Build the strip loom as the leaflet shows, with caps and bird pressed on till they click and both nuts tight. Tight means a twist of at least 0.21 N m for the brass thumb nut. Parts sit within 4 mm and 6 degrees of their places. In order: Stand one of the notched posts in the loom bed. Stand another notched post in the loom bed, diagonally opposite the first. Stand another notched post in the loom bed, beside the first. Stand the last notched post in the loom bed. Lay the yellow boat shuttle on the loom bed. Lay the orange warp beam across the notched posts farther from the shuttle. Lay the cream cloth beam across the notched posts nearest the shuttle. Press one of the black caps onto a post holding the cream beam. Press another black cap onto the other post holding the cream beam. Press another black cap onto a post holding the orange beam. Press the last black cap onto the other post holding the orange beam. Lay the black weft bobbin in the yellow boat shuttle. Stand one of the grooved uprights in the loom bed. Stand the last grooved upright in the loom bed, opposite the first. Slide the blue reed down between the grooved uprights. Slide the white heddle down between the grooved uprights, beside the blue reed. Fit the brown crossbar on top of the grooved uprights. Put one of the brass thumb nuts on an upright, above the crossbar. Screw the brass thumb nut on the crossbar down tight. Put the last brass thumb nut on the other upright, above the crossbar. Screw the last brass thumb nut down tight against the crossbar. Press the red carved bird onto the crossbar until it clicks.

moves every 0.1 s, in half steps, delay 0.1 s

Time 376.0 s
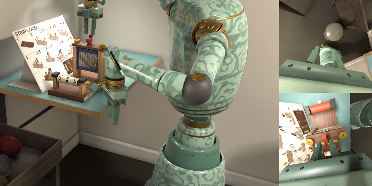C524 R448622697500600500593500464025e499549746 L486657548499600501459499591043e548606510

R500470500501500499535
hold
hold
R501500501
hold
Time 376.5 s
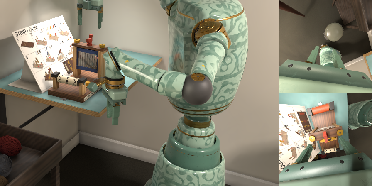C524 R448614697501600500593500464090e500547746 L486657548499600501459499591043e548606510

hold
hold
hold
hold
hold
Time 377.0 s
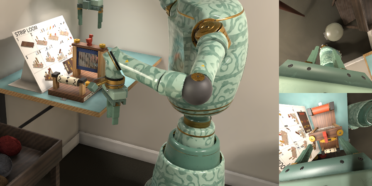C524 R448614697501600500593500464090e500547746 L486657548499600501459499591043e548606510

hold
hold
hold
hold
hold
